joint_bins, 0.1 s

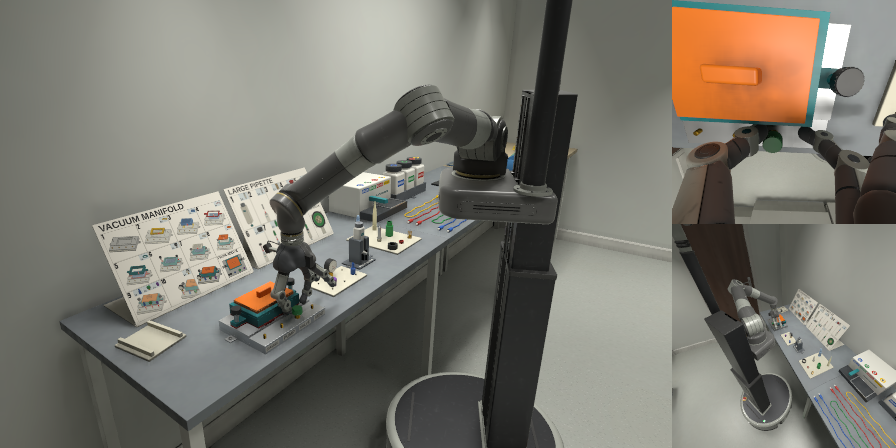R joints -72 72 -54 99 57 62 82, 529 293 860, 0 0 -100, -42 -91 0, 41, tips 0 -34 177, 30 124 157, 0 30 178, -30 124 157. Torso joints 883. Base. Camera 171 1300 1467, 22 -91 -34, -97 -23 -1

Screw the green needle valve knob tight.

126 128 128 128 128 128 130 62 128 128 128 128 128 128 128 128 128 128 128 128 128 128 128 128
